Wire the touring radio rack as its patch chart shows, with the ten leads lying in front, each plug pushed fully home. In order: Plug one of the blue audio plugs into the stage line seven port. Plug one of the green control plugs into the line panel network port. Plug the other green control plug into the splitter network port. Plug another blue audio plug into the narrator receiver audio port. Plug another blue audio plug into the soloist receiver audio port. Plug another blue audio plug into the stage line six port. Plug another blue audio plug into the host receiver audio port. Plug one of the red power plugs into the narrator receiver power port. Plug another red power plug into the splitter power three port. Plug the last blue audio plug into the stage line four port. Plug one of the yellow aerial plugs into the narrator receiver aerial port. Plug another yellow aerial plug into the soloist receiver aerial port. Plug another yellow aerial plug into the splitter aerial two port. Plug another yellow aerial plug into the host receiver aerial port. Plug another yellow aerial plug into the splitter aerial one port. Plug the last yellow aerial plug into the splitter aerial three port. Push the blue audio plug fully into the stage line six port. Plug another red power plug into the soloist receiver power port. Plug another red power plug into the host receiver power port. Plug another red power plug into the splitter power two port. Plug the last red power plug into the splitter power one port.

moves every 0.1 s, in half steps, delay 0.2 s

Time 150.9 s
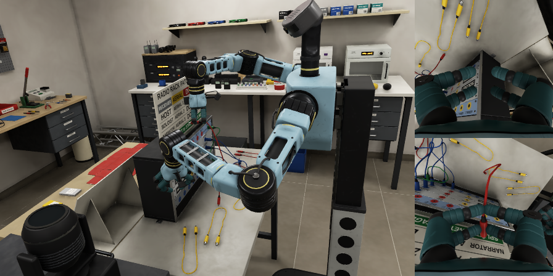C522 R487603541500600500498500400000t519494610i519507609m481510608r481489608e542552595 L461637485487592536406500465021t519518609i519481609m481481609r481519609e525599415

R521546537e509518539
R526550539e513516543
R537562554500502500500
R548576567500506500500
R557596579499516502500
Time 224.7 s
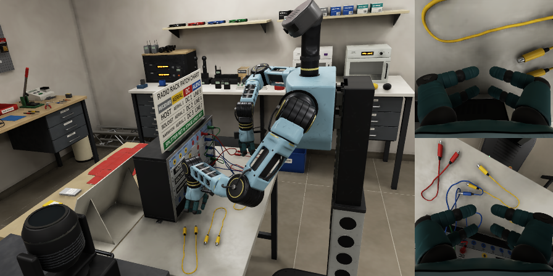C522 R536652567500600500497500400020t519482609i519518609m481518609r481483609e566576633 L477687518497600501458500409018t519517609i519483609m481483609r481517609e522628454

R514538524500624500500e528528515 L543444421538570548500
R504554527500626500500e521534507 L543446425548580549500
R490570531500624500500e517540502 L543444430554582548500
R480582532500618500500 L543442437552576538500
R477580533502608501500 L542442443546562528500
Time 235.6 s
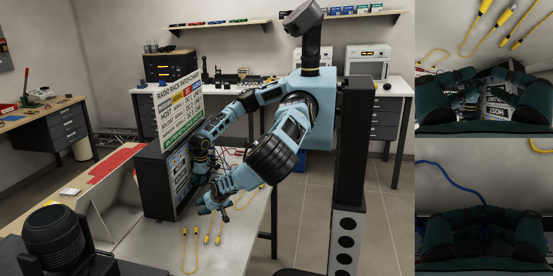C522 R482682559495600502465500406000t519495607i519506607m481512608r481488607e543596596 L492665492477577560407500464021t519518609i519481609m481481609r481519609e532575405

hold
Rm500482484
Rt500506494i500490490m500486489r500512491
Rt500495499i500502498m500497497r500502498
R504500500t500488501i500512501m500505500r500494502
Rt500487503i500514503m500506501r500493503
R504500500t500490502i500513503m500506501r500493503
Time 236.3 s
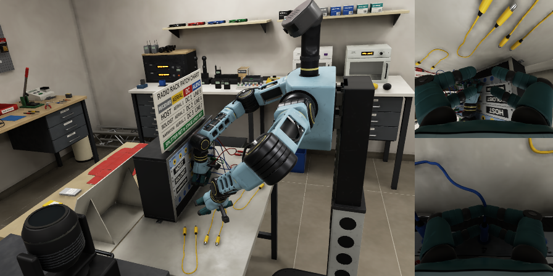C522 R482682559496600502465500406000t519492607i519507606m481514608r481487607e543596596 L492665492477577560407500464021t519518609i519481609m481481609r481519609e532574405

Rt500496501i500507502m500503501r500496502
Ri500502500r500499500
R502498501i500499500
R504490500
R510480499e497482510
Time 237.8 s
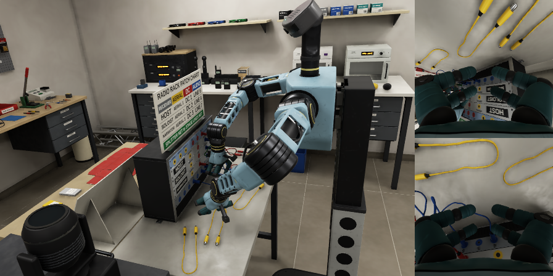C522 R507666548499600501433500426022t519481609i519519609m481519609r481481609e547586610 L492665492477576560407500464021t519518609i519481609m481481609r481519609e532574405

R608504515499602497500
R599506520498596499500
R580510528498580499500e540514544
R562514541498564499500
R551524566499558497500
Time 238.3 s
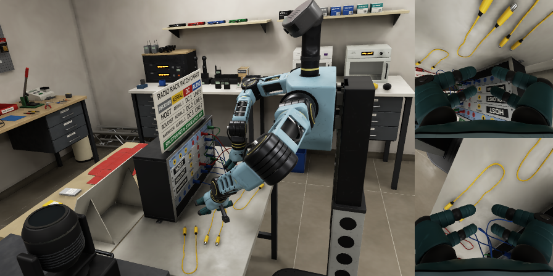C522 R529666550499600500401499486022t519481609i519519609m481519609r481481609e554589620 L492665492477576560407500464021t519518609i519481609m481481609r481519609e532574405

R546534591501556498500
R539540603501550498500
R534540601500542500500
R521534582500526500500e562494541
R511528559
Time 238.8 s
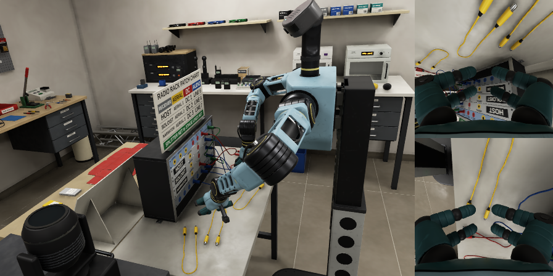C522 R538672566500600500404500528022t519481609i519519609m481519609r481481609e570591633 L492665492477576560407500464021t519518609i519481609m481481609r481519609e532574405

R502520538
R501514523
hold
hold
R503500504
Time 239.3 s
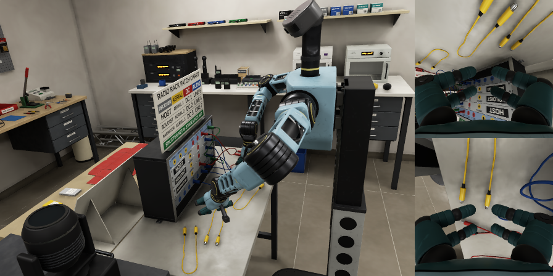C522 R540678577500600499406500535022t519481609i519519609m481519609r481481609e576590636 L492665492477576560407500464021t519518609i519481609m481481609r481519609e532574405

hold
hold
hold
R497518494500506500500
R489540487500512500500
R481568481502518501500
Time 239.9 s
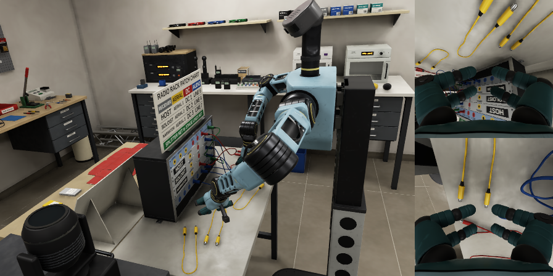C522 R540678577500600500407500535022t519481609i519519609m481519609r481481609e576591636 L492665492477577560407500464021t519518609i519481609m481481609r481519609e532574405

R476584478502520501500
R480580482502516501500
R488564489499510502500
R497542496e491520484
R503526499
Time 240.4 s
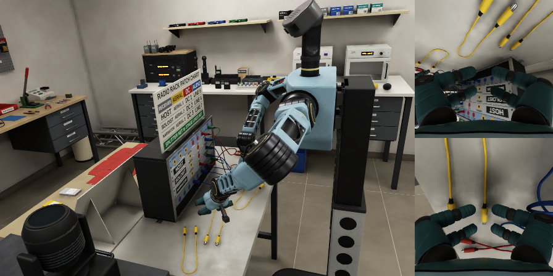C522 R536693573501600501411501546022t519481609i519519609m481519609r481481609e570600629 L492665492477577560407500464021t519518609i519481609m481481609r481519609e532574405

R502516501
R502510501
R502508501
R502506501
R502508501
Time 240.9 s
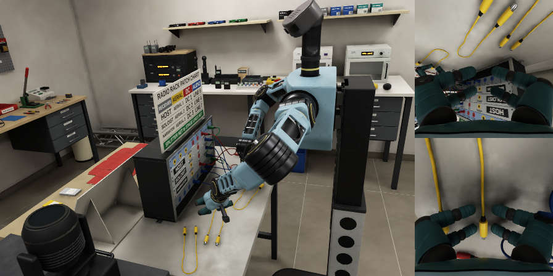C522 R535698573500600500412500547022t519481609i519519609m481519609r481481609e570602628 L492665492477577560407500464021t519518609i519481609m481481609r481519609e532574405

Rm500499500
hold
R502506501t500500501
Rm500500501r500500501
Ri500500501
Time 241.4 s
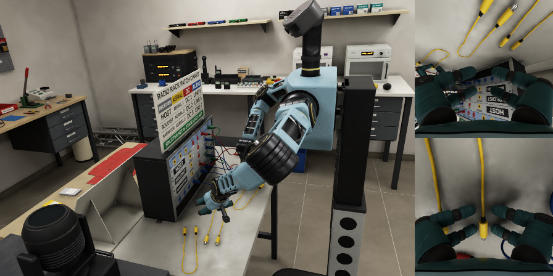C522 R535698573500600500412500547021t519481609i519518608m481518608r481481608e570602628 L492665492477576560407500464021t519518609i519481609m481481609r481519609e532575405

Rt500505501i500496501m500496501r500504501
hold
Rt500505500i500495500m500495500r500505500
Rt500505500i500495500m500495500r500505500
Rt500505501i500496501m500496501
Rt500504501i500496501m500501501r500499501
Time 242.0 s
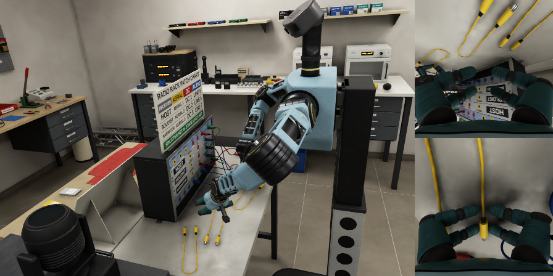C522 R535698573500600500412500547009t519488608i519513608m481513608r481486608e570602628 L492665492477576560407500464021t519518609i519481609m481481609r481519609e532575405

Rt500504501i500496501
Rt500505500i500495500
R504506502t500505500i500495500
Rt500503500i500497500
Rt500503498i500495497m500495498r500505498
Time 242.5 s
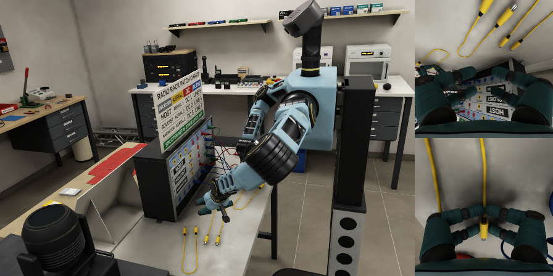C522 R535698573500600500412500547000t519494609i519509609m481514609r481486609e570602628 L492665492477576560407500464021t519518609i519481609m481481609r481519609e532575405

Rt500505495i500490493m500490494r500510494
Rt500508493i500487490m500487491r500513491
hold
R504498502t500507495
R504486502r500511493
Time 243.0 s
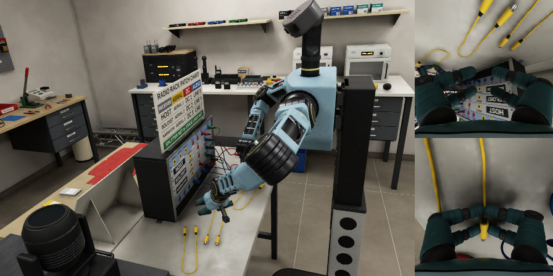C522 R535698573500600500412500547000t519495607i519507608m481512607r481488607e570602628 L492665492477576560407500464021t519518609i519481609m481481609r481519609e532575405

R515474497
R532468488
R552464476500488500500
R569454465502468501500e501482510
R569438453501444498500
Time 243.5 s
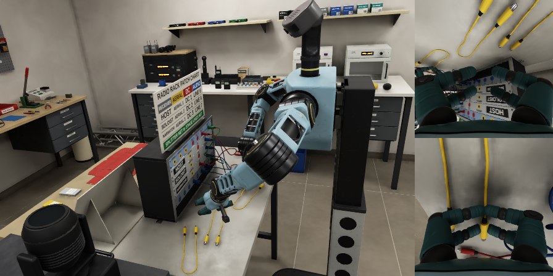C522 R539693571500600500411500546000t519495607i519507608m481512608r481488608e571601630 L492665492477576560407500464021t519518609i519481609m481481609r481519609e532574405

R557420449503426499500
R532406449503408499500
R507394449503390499500e442436482
R479392455504378497500e434422475
R455398462504372497500e435414469
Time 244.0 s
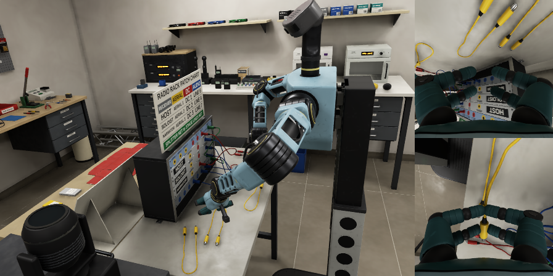C522 R549676561499600501400499492000t519495607i519507608m481512608r481488608e566593629 L492665492477576560407500464021t519518609i519481609m481481609r481519609e532574405

R425410471503372499500
R397428480503376499500
R371450487502394501500
R353476490500422500500
R345502496499452502500
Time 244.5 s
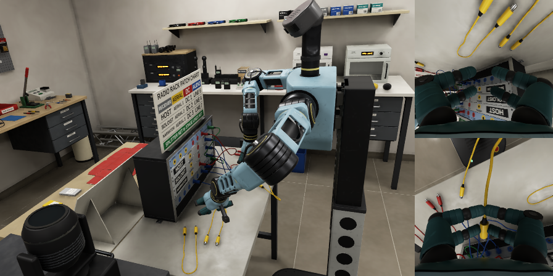C522 R532658555498600502445500417000t519495607i519507608m481512608r481488608e554577622 L492665492477576560407500464021t519518609i519481609m481481609r481519609e532574405

R342526501e457518438
R350542503
R367552505i500490492
R393550508
R422542510
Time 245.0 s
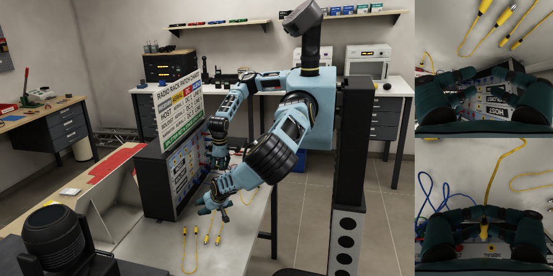C522 R499663554499600501464500407000t519495607i519506608m481512608r481488608e545581609 L492665492477577560407500464021t519518609i519481609m481481609r481519609e532574405

R448530508
R468518508
R485510506
R494506506
R498502504
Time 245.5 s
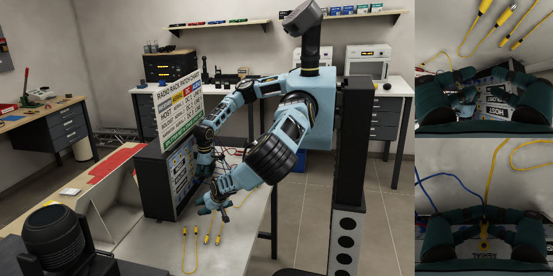C522 R487670555498600501464500407000t519495607i519506608m481512608r481488608e543586602 L492665492477577560407500464021t519518609i519481609m481481609r481519609e532574405

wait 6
R504498502
hold
hold
R497496505501494498500
R490494510499490497500
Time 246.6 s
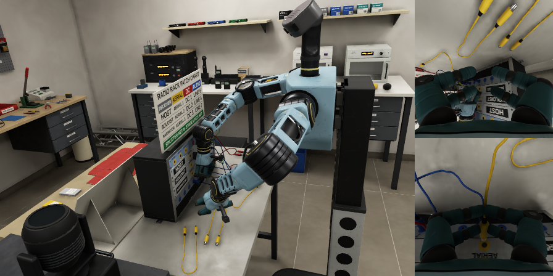C522 R486670556497600501463500407000t519495607i519507608m481512608r481488608e543587602 L492665492477576560407500464021t519518609i519481609m481481609r481519609e532574405

R485494510499490497500
R484498509
R485502508
R487504507
R490502506
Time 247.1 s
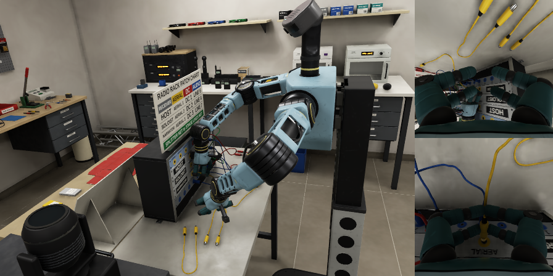C522 R484670557499600501468500405000t519495607i519507608m481512608r481488608e542587600 L492665492477577560407500464021t519518609i519481609m481481609r481519609e532574405

R491500504
R489498508
R486498508
R484498509
R483500511r500511492
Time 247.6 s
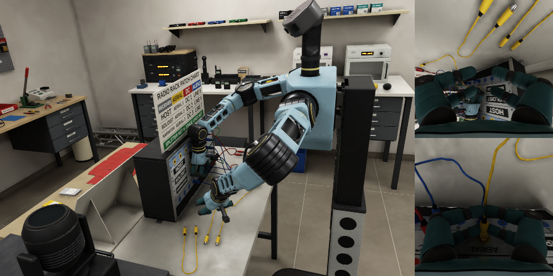C522 R481670558498600501468500405000t519495607i519506608m481512608r481488608e542588598 L492665492477576560407500464021t519518609i519481609m481481609r481519609e532575405

hold
R486500508
hold
hold
hold
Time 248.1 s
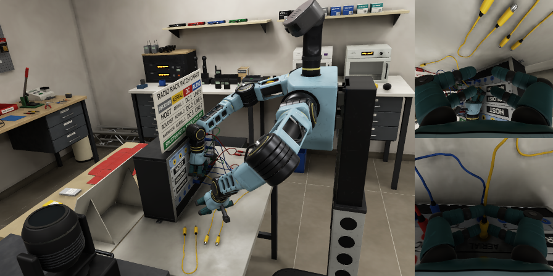C522 R480670558498600501468500405000t519495607i519507608m481512608r481488608e541589596 L493664491477576560407500464021t519518609i519481609m481481609r481519609e532575405

hold
R500498504500500500500
R506498501
R507500499
R509500500500500500500
hold
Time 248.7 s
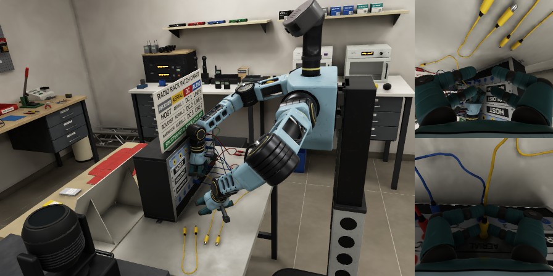C522 R480670558498600501468500405000t519495607i519507608m481512608r481488608e542588597 L492665492477576560407500464021t519518609i519481609m481481609r481519609e532575405

hold
hold
hold
Rt500502498i500495495m500492495r500507495
Rt500493501i500504500m500500499r500500499
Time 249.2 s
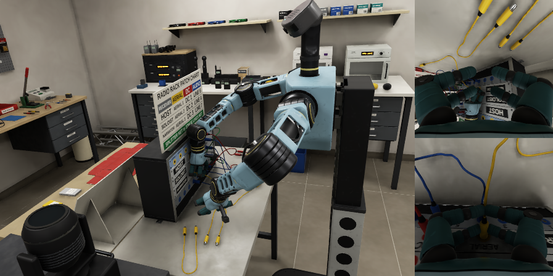C522 R480670558498600501468500405000t519495607i519507608m481512608r481488608e542588598 L492665492477577560407500464021t519518609i519481609m481481609r481519609e532574405

Rt500488502i500511501m500505501r500494501
Rt500488501i500511501m500506501r500494501
Rt500492501i500509501m500506501r500494501
Rt500497500i500504500m500503500r500497500
Ri500501500m500501500r500499500
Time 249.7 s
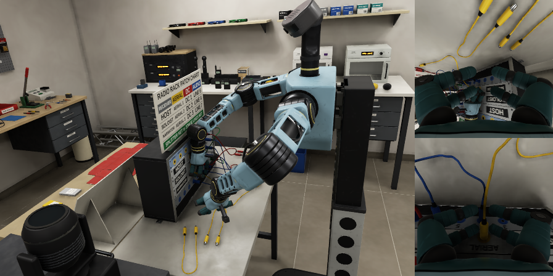C522 R481670558498600501468500405019t519482609i519517609m481517609r481482609e542588598 L492665492477576560407500464021t519518609i519481609m481481609r481519609e532574405

R502496501
R504490500r500501500e497488501
R510480499
R519466494
R524458493499500497500
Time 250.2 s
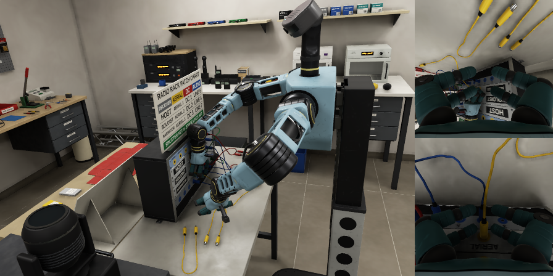C522 R481669558498600501468500405020t519482609i519518609m481518609r481482609e542587599 L492665492477577560407500464021t519518609i519481609m481481609r481519609e532574405

R522466494
hold
Re497500496 Le506508497
hold
hold
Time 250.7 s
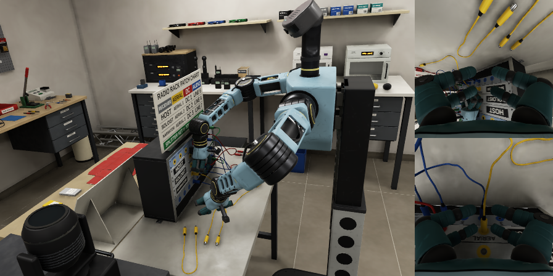C522 R484663557499600501468500405020t519482609i519518609m481518609r481482609e542583602 L492665492477577560407500464021t519518609i519481609m481481609r481519609e532574405

R517486489500490500500 L505490491e506488497
R538468473500478500500 L505478473497502501500e509460496
R555456453498460499500 L504458450494504499500e512424500
R563456439499444497500 L506444430492506498500e526398498
R562464429499430497500 L505432416490506497500e550400495
